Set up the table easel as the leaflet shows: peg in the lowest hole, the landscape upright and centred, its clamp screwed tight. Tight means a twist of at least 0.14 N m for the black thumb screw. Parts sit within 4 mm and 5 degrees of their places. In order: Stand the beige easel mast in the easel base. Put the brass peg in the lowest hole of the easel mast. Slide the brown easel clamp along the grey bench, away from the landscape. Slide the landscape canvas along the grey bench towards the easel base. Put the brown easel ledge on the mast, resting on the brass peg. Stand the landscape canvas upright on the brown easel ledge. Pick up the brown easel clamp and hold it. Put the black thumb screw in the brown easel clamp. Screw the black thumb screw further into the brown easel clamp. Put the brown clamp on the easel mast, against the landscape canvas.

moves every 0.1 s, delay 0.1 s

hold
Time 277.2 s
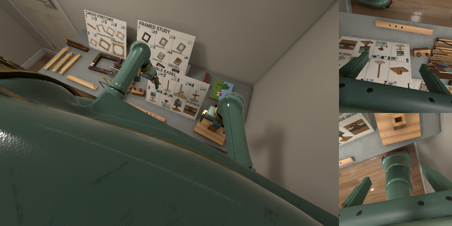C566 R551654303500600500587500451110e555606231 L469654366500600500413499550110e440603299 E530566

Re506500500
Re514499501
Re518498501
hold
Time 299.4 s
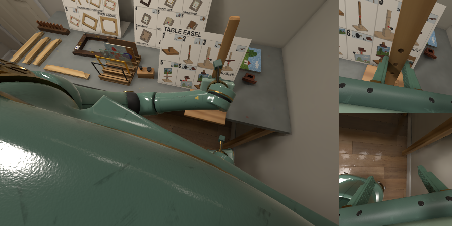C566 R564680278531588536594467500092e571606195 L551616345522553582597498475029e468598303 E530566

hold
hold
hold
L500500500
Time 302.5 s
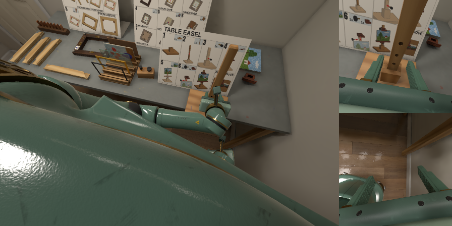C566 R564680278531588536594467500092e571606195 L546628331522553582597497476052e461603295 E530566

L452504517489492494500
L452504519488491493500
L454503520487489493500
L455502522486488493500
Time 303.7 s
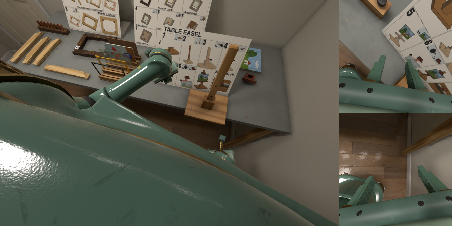C566 R564680278531588536594467500092e571606195 L492631363507591541586473544042e430600301 E530566

L464504532486484498500
L464505532487485499500e505490519
L464506531487486499500
L464506531488486500503
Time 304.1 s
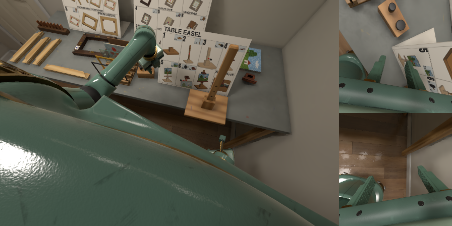C566 R564680278531588536594467500092e571606195 L474634379503598519570485570042e431595310 E530566

L463507531489487501500
L464507529489488501495
L471506522492491501500
L479504516495494501500
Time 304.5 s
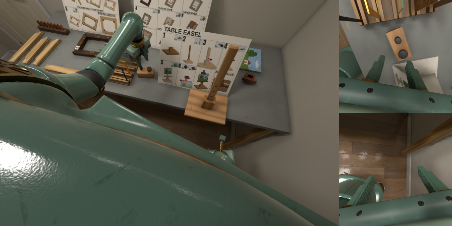C566 R564680278531588536594467500092e571606195 L461637390501600503558497582040e434586321 E530566

L489502508498497501500
L496500502
L499500500
hold
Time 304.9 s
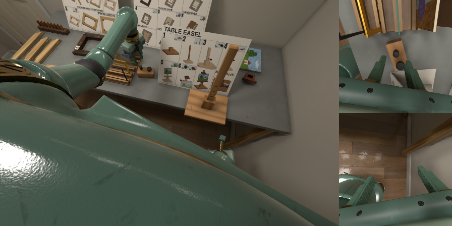C566 R564680278531588536594467500092e571606195 L456638393500600500554500584040e434584323 E530566

hold
hold
L503516499
L504531499
L503533500
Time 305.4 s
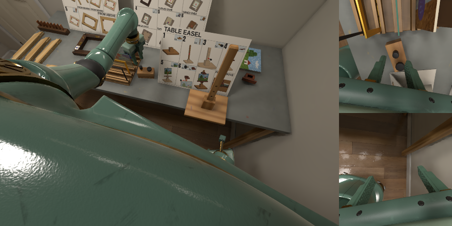C566 R564680278531588536594467500092e571606195 L457643393500600500555500584040e436585323 E530566

L501527501
L500517501
L500508500
hold
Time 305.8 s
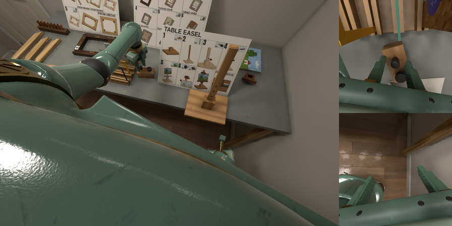C566 R564680278531588536594467500092e571606195 L458654393499600500555500584040e439584324 E530566

L500500500501499500500
hold
L499500499500500500460
hold
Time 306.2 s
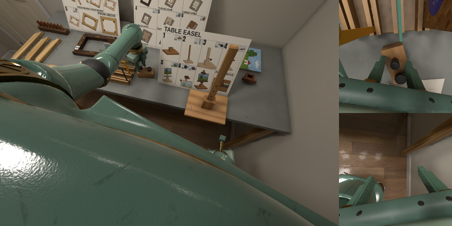C566 R564680278531588536594467500092e571606195 L458654393499600501554500584023e438585324 E530566

hold
hold
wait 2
R501499476 L500494500
R503498452 L500488500
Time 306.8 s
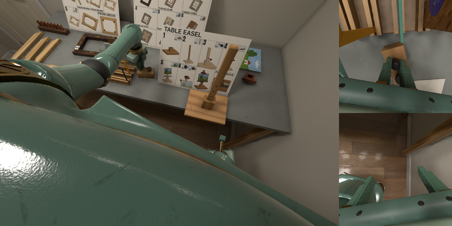C566 R564680274531588536594467500092e572605191 L458653393499600501554500584016e438585323 E530566

R504498444 L500481499
R504498445e516479459 L501476499
R504498445 L500475500
R503498449 L501477499501501500500
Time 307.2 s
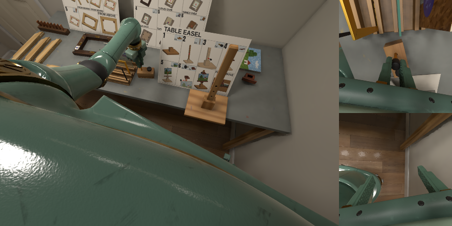C566 R566679253531588536595467500092e578596173 L458645393499600501554499584016e435585323 E530566

R502499468 L506480488508507501500
L512483475516512501500e474525464
R500500499 L518486469520515502500
L523487468520517504500
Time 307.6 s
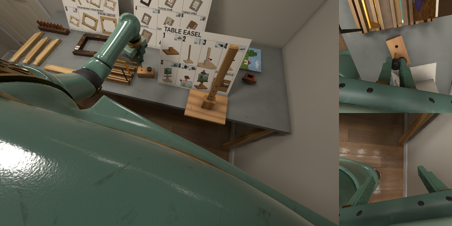C566 R567679242531588536594467499092e580593167 L463636384499597523566484573016e426593310 E530566

L529489468520518506500
L533490469520519507500
L537492470520519508500
L540493471520519510500
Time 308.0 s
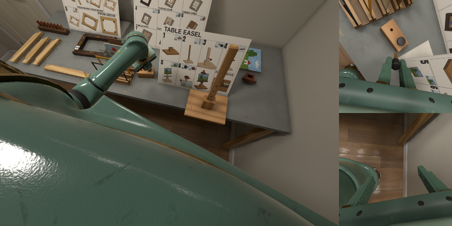C566 R567679242531588536594467499092e579593167 L474631372499588548583474549016e420597299 E530566

L542495472520519512500
L543497473520518513500
L544499473519518513500
L544500474518518514500
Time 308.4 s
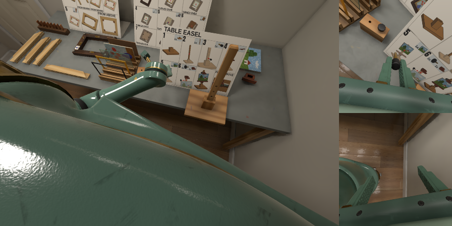C566 R567679242531588536594467499092e579593167 L493629360501569572597482516016e425601296 E530566

L544502475518517515500
L544504474518517516500
L543506474518517517500
L542508473518517518500
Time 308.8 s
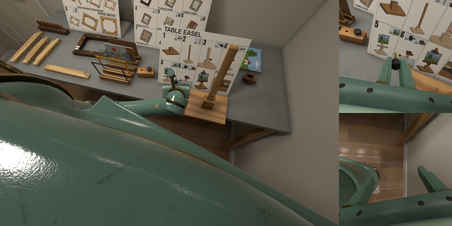C566 R567679242531588536594467499092e579593167 L515630347509544589598510485016e437604295 E530566

L539511472519517519500
L535514471520516519500
L525514474517513516500
L516511480512510512500
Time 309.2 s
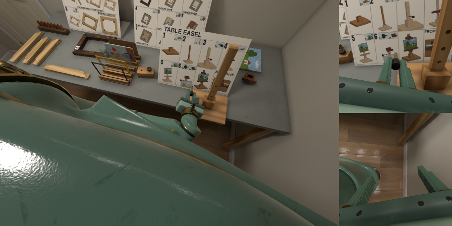C566 R567679242531588536594467499092e579593167 L530636334521521596586543472016e450605294 E530566

L517504479506504506500
L525495475501499501500
L533497475500499500500
L536505479501502500500
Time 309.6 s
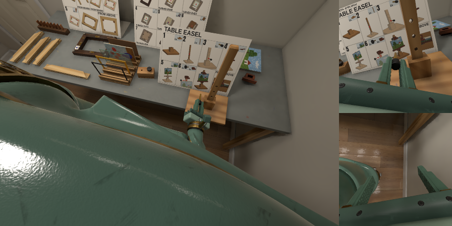C566 R567679242531588536594467499092e579593167 L540636325522517596583548472016e461606286 E530566

L524505488501503499500
L508502496
hold
L499500500
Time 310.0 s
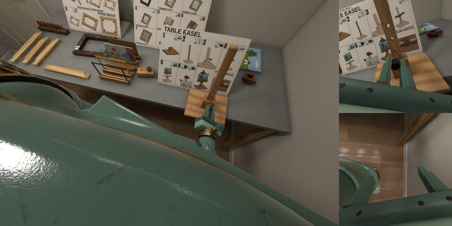C566 R567679242531588536594467499092e579593167 L548637321525515596583548471016e467605284 E530566

L500500500
L502501506500500501500
L503501513499500501500e504497511
L503501514
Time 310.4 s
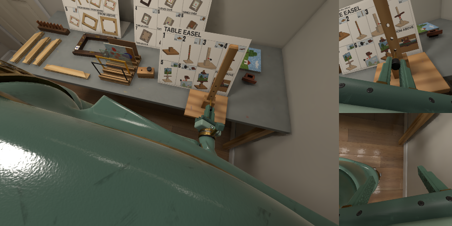C566 R567679242531588536594467499092e579593168 L549637324525516596582549470016e468605286 E530566

L503501511
L501501506
hold
hold
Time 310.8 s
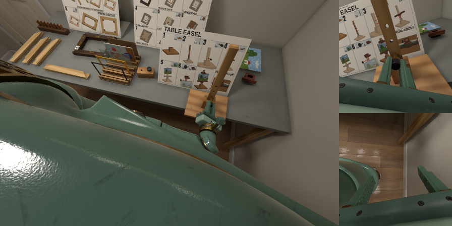C566 R567679242531588536594467499092e579593167 L549638327525516595582549470016e468604288 E530566

L500500500
hold
L501500502
L503501510
L504503518
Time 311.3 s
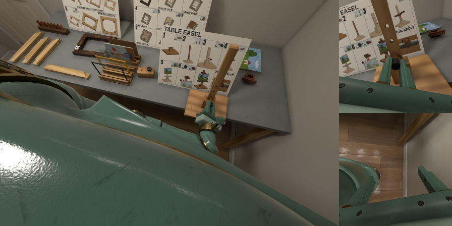C566 R567679242531588536594467499092e579593167 L550638328525516595582549470016e469603289 E530566

L504503517
L503502512
L501500506
hold
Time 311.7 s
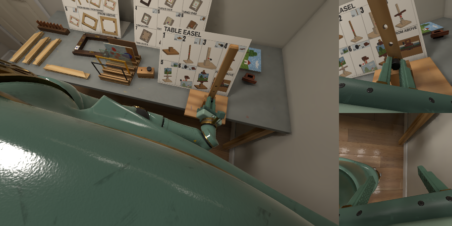C566 R567679242531588536594467499092e579593168 L551639334525516595582549470016e471602291 E530566

hold
L500500501500500500515
hold
hold
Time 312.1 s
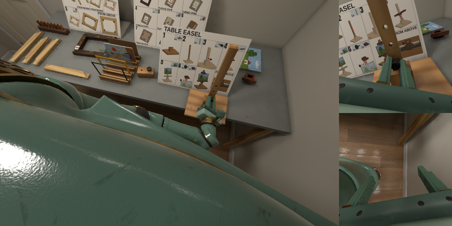C566 R567679242531588536594467499092e579593167 L551639334525517595582549470031e471602291 E530566

hold
R502497501500503502500 L500499498
R509486505501517508500 L498498490
R516475508503532513503 L496497483
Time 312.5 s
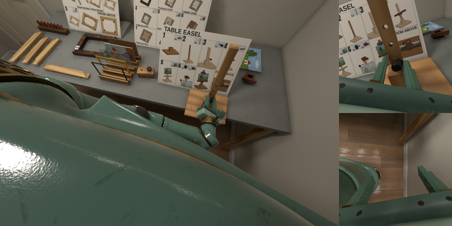C566 R569676243530590533595473488092e579592167 L551639332525517595582549470031e470602290 E530566

R519474506503538514500e489500494 L494496479
R522477500503539513495e487501495 L489495480
R524481496503540512500e484501494 L475492492499501500500
R525483492503540511500e482502494 L462491507
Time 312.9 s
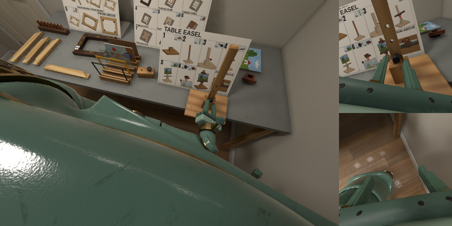C566 R577667244527594522580491441090e573592164 L547637325525517595582549469031e462605289 E530566

R526485489503540510500e481502495 L461498523
R528488487503541509500e481503497 L468506529502499500500
R530490485503541508500 L483505519
R530490484503541508497 L495502506
